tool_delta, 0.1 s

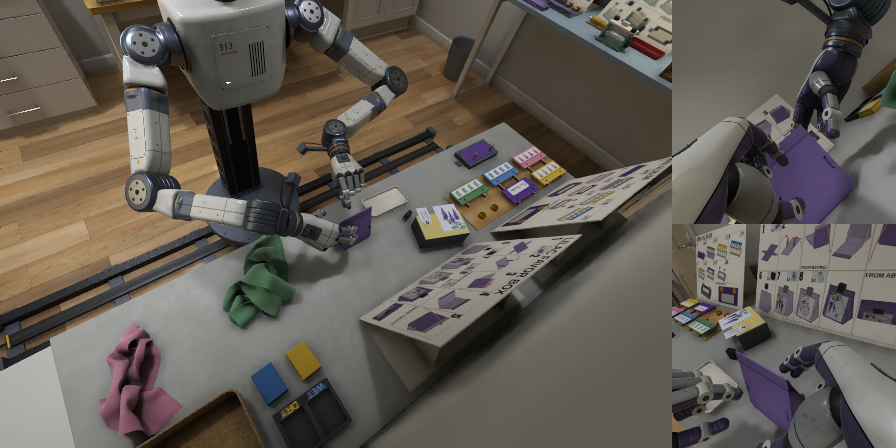R 81 717 482, 43 64 64, 83 -1 -55, 80, tips 15 1 124, 24 94 126, 6 98 125, -10 40 66, -21 39 60. L 107 725 553, 23 64 -73, -9 76 64, 23, tips 15 -20 125, 15 -73 126, 7 -44 74, -10 -40 66, -21 -39 60. Base. Camera 802, 9 83 55, 99 -11 0

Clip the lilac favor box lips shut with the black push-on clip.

R502506495491501507480t500512500i500489500m500488500r500500500l500500500 L486501491486490509502t500501500i500499500m500500500r500500500l500500500 B500500500
